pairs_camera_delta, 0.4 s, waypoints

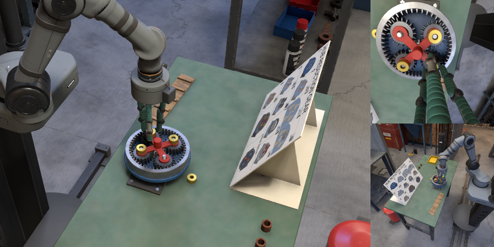R -96 19 1476, -4 72 69, -90 27 -33, 34. Base. Camera 1135, 3 -72 -70

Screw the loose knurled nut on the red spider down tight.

position x=+0 y=+0 z=+0 rotation rx=+1.8 ry=-29.6 rz=-28.9 grip=-15 | base forward=+0 left=+0 turn_left=+0.0
